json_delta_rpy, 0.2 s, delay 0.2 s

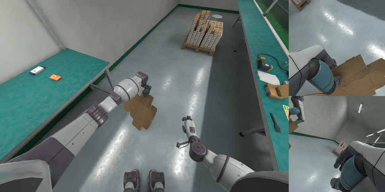R 446 -324 674, 49 -10 -87, 85 -16 50, 33, tips 21 32 153, 30 84 155, 5 85 155. L 745 -6 646, -32 25 -92, -73 56 40, 0, tips 24 -49 148, 35 -66 156, 6 -68 154. Base. Head 0 55. Camera 181 0 1445, 57 0 -82, 0 -100 0

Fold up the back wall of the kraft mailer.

{"right": {"position": {"x": 0.3, "y": -0.2, "z": 0.0}}}
